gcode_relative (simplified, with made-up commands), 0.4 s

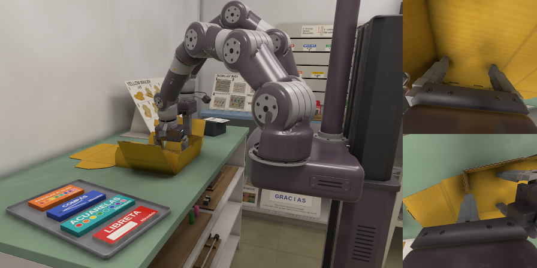R 432 -224 890, -4 0 -100, 0 100 0, 0. L 455 -128 818, 0 -24 -97, 100 0 0, 94. Base. Camera 33 815 1161, 30 -92 -24, -95 -32 2

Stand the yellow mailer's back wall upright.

T1 G91 G1 X91.1 Y0.0 Z20.0 A-0.4 B-5.9 C0.0 S0.0
T2 G91 G1 X0.0 Y0.0 Z0.0 A0.0 B0.0 C0.0 S94.0
